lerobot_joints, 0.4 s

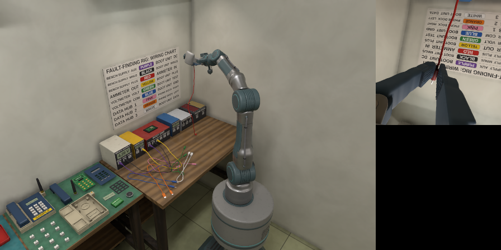R joints 36 -1 82 38 37 -35, 579 -281 571, 92 -20 -34, 25 96 10, 8. Torso joints 23. Base. Camera -455 1008 1087, 56 -66 -51, -77 -64 -1
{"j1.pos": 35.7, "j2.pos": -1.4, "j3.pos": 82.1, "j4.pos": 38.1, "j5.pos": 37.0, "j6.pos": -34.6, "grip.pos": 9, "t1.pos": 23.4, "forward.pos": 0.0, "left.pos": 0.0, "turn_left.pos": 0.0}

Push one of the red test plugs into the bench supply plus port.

{"j1.pos": 28.6, "j2.pos": -1.3, "j3.pos": 82.8, "j4.pos": 29.0, "j5.pos": 51.8, "j6.pos": -26.0, "grip.pos": 9, "t1.pos": 23.4, "forward.pos": -0.1, "left.pos": 0.0, "turn_left.pos": 0.0}
